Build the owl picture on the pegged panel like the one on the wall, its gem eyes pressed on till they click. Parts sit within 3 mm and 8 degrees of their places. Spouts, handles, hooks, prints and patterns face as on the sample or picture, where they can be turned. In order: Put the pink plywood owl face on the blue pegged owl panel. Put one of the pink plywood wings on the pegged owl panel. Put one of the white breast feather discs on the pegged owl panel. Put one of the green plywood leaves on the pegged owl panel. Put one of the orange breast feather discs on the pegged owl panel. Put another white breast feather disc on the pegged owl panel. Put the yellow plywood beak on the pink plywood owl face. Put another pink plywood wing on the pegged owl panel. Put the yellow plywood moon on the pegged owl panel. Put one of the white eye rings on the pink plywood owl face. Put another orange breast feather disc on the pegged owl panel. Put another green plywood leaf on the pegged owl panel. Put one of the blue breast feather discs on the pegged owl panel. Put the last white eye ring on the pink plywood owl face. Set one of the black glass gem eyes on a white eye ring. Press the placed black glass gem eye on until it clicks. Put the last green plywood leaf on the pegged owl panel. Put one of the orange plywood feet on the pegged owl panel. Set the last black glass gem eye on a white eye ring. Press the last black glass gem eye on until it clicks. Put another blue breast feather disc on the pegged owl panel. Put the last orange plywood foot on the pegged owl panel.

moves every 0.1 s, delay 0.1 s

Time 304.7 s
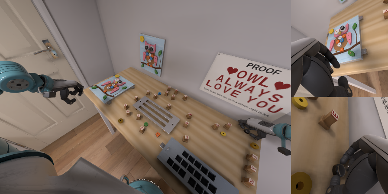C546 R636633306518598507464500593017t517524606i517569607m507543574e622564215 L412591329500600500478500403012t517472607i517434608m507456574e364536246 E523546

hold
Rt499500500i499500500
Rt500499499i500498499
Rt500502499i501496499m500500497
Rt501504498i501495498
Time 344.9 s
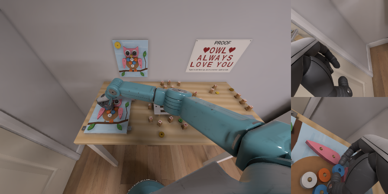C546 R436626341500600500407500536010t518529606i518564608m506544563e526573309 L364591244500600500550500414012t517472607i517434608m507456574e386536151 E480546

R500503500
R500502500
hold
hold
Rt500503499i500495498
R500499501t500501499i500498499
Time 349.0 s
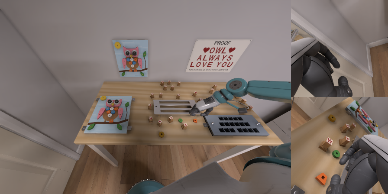C546 R570620323500600500400500500016t517526606i517568608m506544574e624538272 L364591244500600500550500414012t517472607i517434608m507456574e386536151 E480546

hold
hold
R500500500
hold
R500502500
R500508500
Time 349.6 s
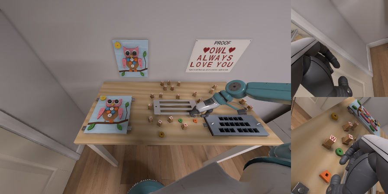C546 R570622322500600500400500500016t517526606i517568608m506544574e624539272 L364591244500600500550500414012t517472607i517434608m507456574e386536151 E480546

R499515499500501500500
R499522499
R499526500501501500500
R500521500
R500512500
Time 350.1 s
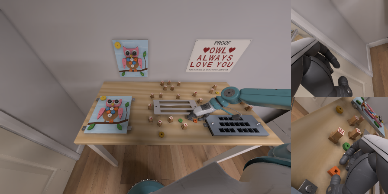C546 R569632322500600500400500501016t517526606i517568608m506544574e623542274 L364591244500600500550500414012t517472607i517434608m507456574e386536151 E480546

R500505500
hold
hold
Rt501505500i501495500
R500500499
hold
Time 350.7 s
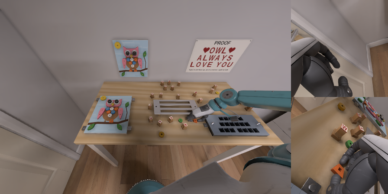C546 R569633322500600501400500501012t517528606i518566608m506544574e622544275 L364591244500600500550500414012t517472607i517434608m507456574e386536151 E480546

Ri500495500
Rt500502500i500495500
Rt500498500i500499500
Rt500500499i501499499m500500499
Rt500503498i501497498m500500497
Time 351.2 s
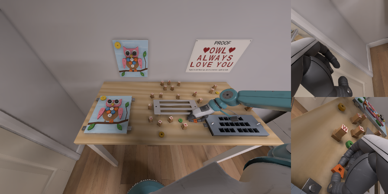C546 R569633322500600501400500501009t518529607i518561608m506544574e623544275 L364591244500600500550500414012t517472607i517434608m507456574e386536151 E480546

Rt500505498
Rt500505498i500494498m500500497
Rt500505498m500500497
Ri501494498m500500497
Rm500500497
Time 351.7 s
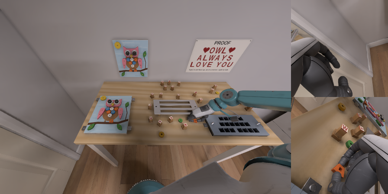C546 R569633322500600501400500501007t518531606i518561608m506544570e622544275 L364591244500600500550500414012t517472607i517434608m507456574e386536151 E480546

Rm500500497
hold
Rm500500497
hold
Rm500500497
hold
R500496500
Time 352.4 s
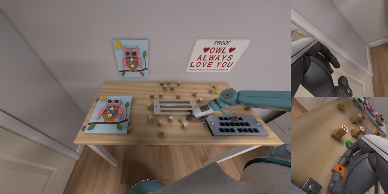C546 R569633322500600501400500501006t518531606i518561608m506544564e622544275 L364591244500600500550500414012t517472607i517434608m507456574e386536151 E480546

R500487500t501504498m500501499
R494476500500502500500
R483467500500506500500
R468467499499511501500
R454474499499515501500
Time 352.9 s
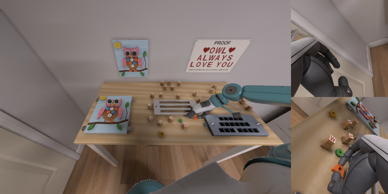C546 R562621322500600500400500510007t518531607i518561608m506545563e624539273 L364591244500600500550500414012t517472607i517434608m507456574e386536151 E480546

R445484498500518500500
R442492498500519500500
R442497498500519501500
R441500499500520501500e481538530
R438500499500521501500e470543537
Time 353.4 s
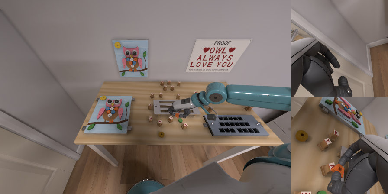C546 R536617321500600500407500538007t518531607i518561608m506545563e620547279 L364591244500600500550500414012t517472607i517434608m507456574e386536151 E480546

R436499500500522500500
R436499500501523500500
R435499500501523501500
R435500499500522501500
R435500498500522500500
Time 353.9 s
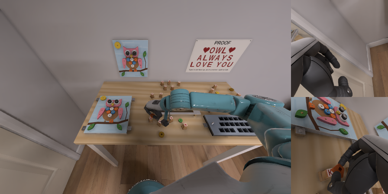C546 R498616320500600500432500573007t518531607i518561608m506545563e588577302 L364591244500600500550500414012t517472607i517434608m507456574e386536151 E480546

R435500498501522500500e414527518
R434500497501522500500e413518510
R434500498500521500500e414511501
R434500498500521500500e416504493
R435500497500521500500e420497486
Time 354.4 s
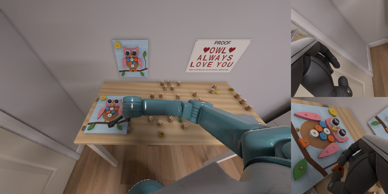C546 R467616320500600500463500593007t518531607i518561608m506545563e552586307 L364591244500600500550500414012t517472607i517434608m507456574e386536151 E480546

R437502497501521501500e425489483
R442506497501519501500e433477486
R457514499500513500500e453476490
R474521500500508500500e473482493
R489520501500504501500e489491497
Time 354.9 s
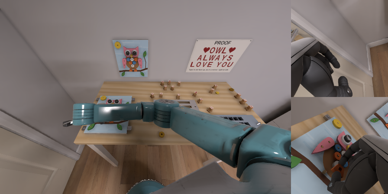C546 R439620319501600500494500600007t518531607i518561608m506545563e515578300 L364591244500600500550500414012t517472607i517434608m507456574e386536151 E480546

R497513501e498497501
Re502499502
hold
R500500500
hold
hold
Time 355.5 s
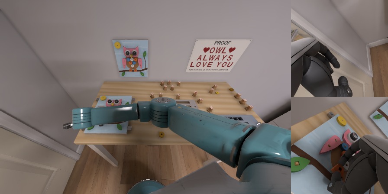C546 R437624319500600501496499600007t518531607i518561608m506545563e512576299 L364591244500600500550500414012t517472607i517434608m507456574e386536151 E480546

hold
R501503500500498500500
R501506501500496500500e505498505
R501505501e503495505
R500503500e501495503
R500503499
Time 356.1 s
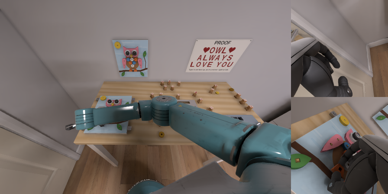C546 R438626319500600501492499600007t518531607i518561608m506545563e513575301 L364591244500600500550500414012t517472607i517434608m507456574e386536151 E480546

R500504500
R500506500
R500507500
R500505500
hold
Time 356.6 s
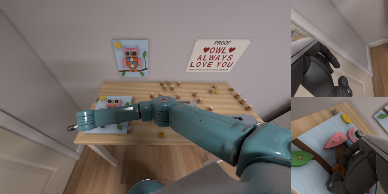C546 R438629319500600500492500600007t518531607i518561608m506545563e513576300 L364591244500600500550500414012t517472607i517434608m507456574e386536151 E480546

hold
hold
Rt500502499i500496498
R500499500t500499500i500499500
R500498500i500501500
R500496500t500498500i500502500
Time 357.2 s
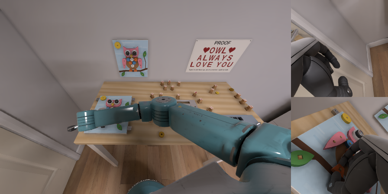C546 R438629319500600500492500600008t518531607i518561608m506545563e513576300 L364591244500600500550500414012t517472607i517434608m507456574e386536151 E480546

R500490500t500497500i500503499
R500483500t500496501i500503500e500486508
R500471501t499493501i499508500m500499504e499477512
R501460502t499495500i499506500m500499506e499470514
R502451504499500500500t499497499e500459516
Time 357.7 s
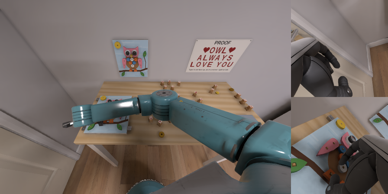C546 R438619319500600501492499600017t518525608i518568608m506544564e513570303 L364591244500600500550500414012t517472607i517434608m507456574e386536151 E480546

R503446507m500500506e501453515
R504446510m500500506e504452513
R506450513e505455510
R507460516m500500503e508462508
R507472517e508476506
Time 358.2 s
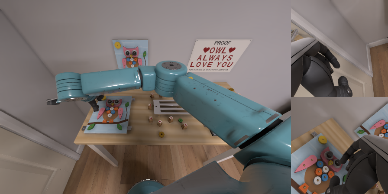C546 R440592324499600500492500600019t517523606i517570608m506544573e514548310 L364591244500600500550500414012t517472607i517434608m507456574e386536151 E480546

R506486514
R504495509
hold
R500499502
hold
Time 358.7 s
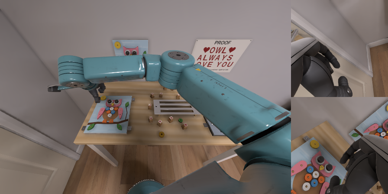C546 R442587329500600500492500600019t517523606i517570608m506544574e518541312 L364590244500600500550500414012t517472607i517434608m507456574e386536151 E480546

R500500500
hold
hold
hold
hold
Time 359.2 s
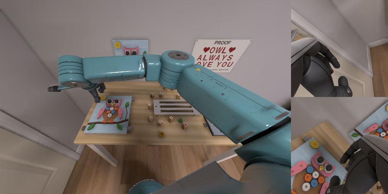C546 R442587329500600500492500600019t517523606i517570608m506544574e518541312 L364590244500600500550500414012t517472607i517434608m507456574e386536151 E480546

hold
hold
hold
hold
hold
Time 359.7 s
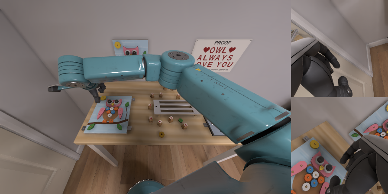C546 R442587329500600500492500600019t517523606i517570608m506544574e518541312 L364590244500600500550500414012t517472607i517434608m507456574e386536151 E480546

done
